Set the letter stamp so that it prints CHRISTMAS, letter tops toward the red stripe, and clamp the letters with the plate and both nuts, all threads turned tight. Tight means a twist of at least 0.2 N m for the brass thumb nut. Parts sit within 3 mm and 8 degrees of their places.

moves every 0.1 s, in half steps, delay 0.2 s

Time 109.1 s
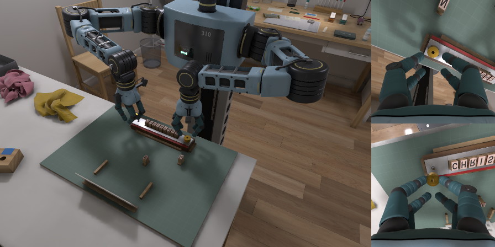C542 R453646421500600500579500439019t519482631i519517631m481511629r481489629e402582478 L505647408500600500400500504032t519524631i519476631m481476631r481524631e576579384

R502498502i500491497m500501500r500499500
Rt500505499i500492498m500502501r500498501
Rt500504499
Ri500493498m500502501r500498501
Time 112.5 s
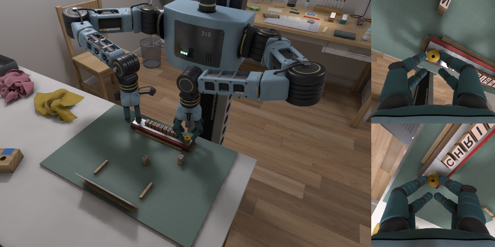C542 R453652427500600500512500401019t519482631i519517631m481510628r481490629e401584481 L505651408500600500400500504023t519519632i519480632m481480631r481518631e576581384

R515500521500650500500i501493498m500501500r500500501e498500504 L502500500500504500500t500485494i500522490m500518492r500481491
R519498517500650500500t500506498i501490497m500497499r500503499e498502500 L506500500500528500500t500486495i500519492m500511495r500488495
R521498513500650500500t500507498i501488496m500494498r500506498e502506492 L510498499500558500500t500489496i500515494m500503499r500497499
R524498509500650500500e507504484 L516498495500598500500t500494498i500509497m500496502r500504502
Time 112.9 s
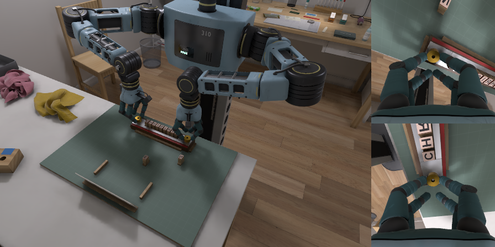C542 R455652431500600500434500425019t519482631i519518631m481513630r481487630e400584483 L505652408500600500400500505019t519518630i519483631m481493627r481505626e576581384

R524500505500646500500i501489497m500497499r500503499e507504482 L520498491500628500500t500495499i500507498m500494502r500506502
R522500501500626500500t500506498i501490497m500500501r500499500e505504484 L521500487500646500500t500494498i500509497m500497501r500503501
R516500499500596500500t500504499i500493498m500501501e507502484 L517500483500654502500t500492498i500511497m500501500r500499500
R508498500500538500500t500501500i500498499m500501500r500499500 L513500479500658502500t500490497i500514495m500505498r500495498
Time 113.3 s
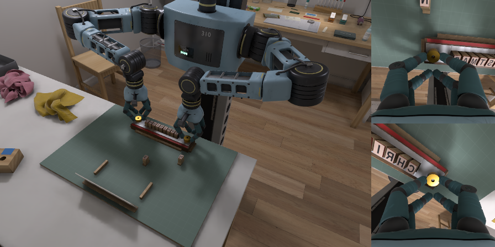C542 R458652432500600500400500498018t519482631i519517631m481508628r481492628e400585481 L507652407500600500412500548020t519518631i519482631m481490628r481508628e578581384

R498498504500480500500t500499500i500501500 L509498478500660500500t500488496i500517494m500507497r500493497
R488496505500420500500t500497500i500503500m500503500r500498500 L503500476500660500500t500488496i500518493m500507497r500493497e504498502
R480496503500378500500t500495500i500505500m500505500r500495500 L497500478500660500500m500505498r500495498e502494500
R478496499500354500500t500494500i500506500m500510502r500489502 L491498480500660500500t500490497i500516494m500503499r500497499
